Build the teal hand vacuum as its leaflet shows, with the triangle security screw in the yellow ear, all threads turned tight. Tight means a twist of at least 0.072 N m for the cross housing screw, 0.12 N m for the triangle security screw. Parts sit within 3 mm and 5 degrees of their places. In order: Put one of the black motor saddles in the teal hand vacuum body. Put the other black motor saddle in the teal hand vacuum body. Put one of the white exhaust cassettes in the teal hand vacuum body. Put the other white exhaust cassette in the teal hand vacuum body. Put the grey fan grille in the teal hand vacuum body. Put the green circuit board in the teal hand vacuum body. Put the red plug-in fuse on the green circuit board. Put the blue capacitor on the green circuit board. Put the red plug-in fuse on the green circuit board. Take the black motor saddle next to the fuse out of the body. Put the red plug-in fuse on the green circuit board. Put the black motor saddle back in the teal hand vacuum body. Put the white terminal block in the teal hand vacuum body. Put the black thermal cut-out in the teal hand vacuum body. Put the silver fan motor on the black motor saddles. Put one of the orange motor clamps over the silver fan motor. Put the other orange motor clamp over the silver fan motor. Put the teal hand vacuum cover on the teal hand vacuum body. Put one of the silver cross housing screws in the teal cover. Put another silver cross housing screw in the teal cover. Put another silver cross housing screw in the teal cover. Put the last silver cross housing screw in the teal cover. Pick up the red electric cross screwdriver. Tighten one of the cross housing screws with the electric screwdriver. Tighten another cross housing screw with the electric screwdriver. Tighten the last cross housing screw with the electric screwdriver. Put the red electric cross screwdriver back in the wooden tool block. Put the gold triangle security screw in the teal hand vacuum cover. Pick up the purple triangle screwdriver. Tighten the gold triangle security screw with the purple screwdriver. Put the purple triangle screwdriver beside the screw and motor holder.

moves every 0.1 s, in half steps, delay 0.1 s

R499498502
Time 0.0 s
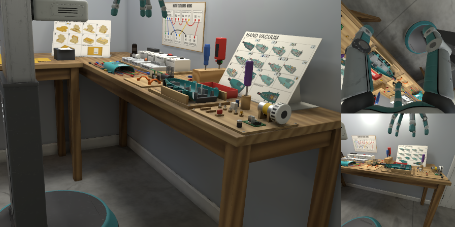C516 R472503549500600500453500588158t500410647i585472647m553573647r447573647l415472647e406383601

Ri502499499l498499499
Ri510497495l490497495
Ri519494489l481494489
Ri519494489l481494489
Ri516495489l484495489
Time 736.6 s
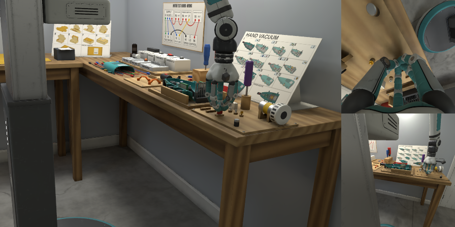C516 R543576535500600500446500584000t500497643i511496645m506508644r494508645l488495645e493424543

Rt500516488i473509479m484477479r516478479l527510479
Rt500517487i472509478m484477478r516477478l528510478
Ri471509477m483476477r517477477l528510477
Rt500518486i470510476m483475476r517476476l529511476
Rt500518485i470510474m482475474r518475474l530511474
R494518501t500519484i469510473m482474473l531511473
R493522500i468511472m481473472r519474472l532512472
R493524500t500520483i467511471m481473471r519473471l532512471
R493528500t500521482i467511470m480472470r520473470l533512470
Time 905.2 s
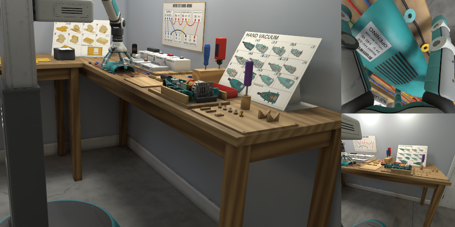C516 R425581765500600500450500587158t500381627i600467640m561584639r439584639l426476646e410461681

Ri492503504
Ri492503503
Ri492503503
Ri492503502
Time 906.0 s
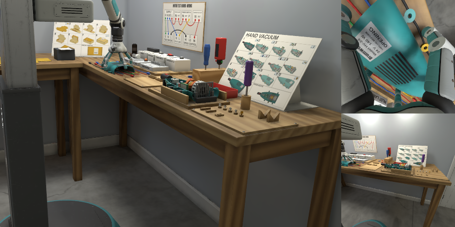C516 R425581765500600500450500587158t500381627i581474647m561584639r439584639l426476646e410461681

Ri493502500
Ri495502500
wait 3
Ri499500500
hold
hold
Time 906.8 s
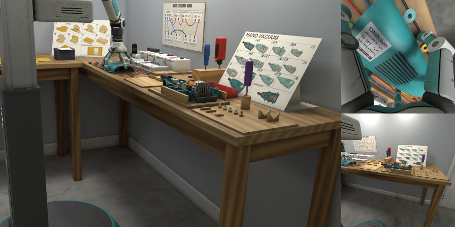C516 R425581765500600500450500587158t500381627i572477647m561584639r439584639l426476646e410461681

Ri486505501m494492505r506492505l515505501
hold
Ri487504500l514505500
Ri484504500m496494504r505495504l516505500
Ri483505500m493491506r508492506l519505500
Rm490488507r510490507
Rm488486507r512488507
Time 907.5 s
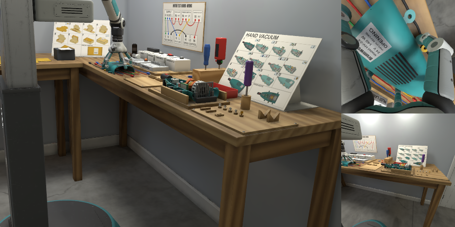C516 R425581765500600501450499587158t500381627i567479647m558578643r442578643l433479647e410461681

Rm485485508r514486508
Rm483485507r516486507
hold
hold
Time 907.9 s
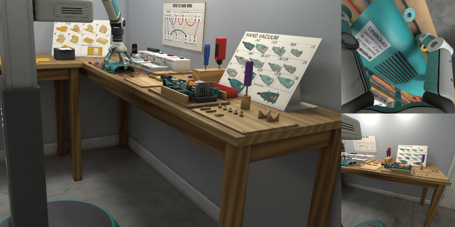C516 R425581766500600501450499587158t500381627i567477647m557575645r443575645l433477647e410461681

R500480493
R504462486m496503500r503503499
R519456469m494505499r505505498
R535462444m493507499r507506498
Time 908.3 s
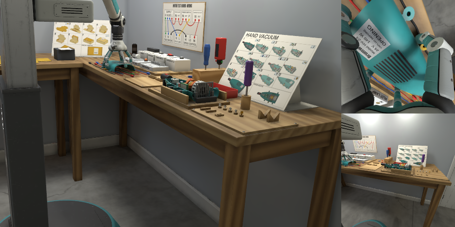C516 R426576764500600501450500587158t500381627i567478647m558576644r442576644l433478647e411453680

R547466423i483503500m490503501r510503500l518504500
R553470410i483501500m488499503r512500502l517502500
R558472402i483499500m485494505r514495505l517501500
R562474400
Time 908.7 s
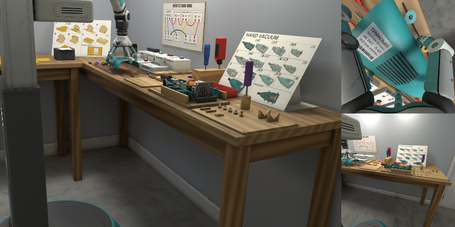C516 R436570747500600501450499587158t500381627i567482647m557580642r443580642l434481647e418435673

R563476398
R563478398r503494504
R563478398i483501500m486496504r504492506
R560480398
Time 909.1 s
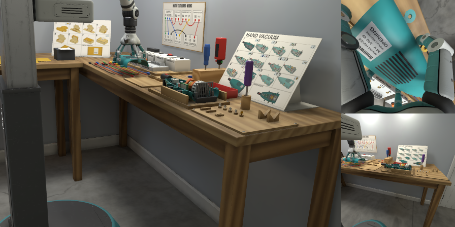C516 R450565725500600501450499587158t500381627i567480647m556579643r441577643l433479647e426422663

R560480398498500499500m489497503r510493506l519505500
R563480398r516494506l519507500
R563482398i484500500r518499504
R563484398
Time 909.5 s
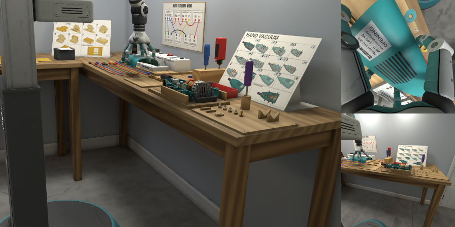C516 R464561703500600500450500587158t500381627i566480647m555578644r440576645l433478647e434413652

R563484398
R561484397
R561484397498502499500
R563484398
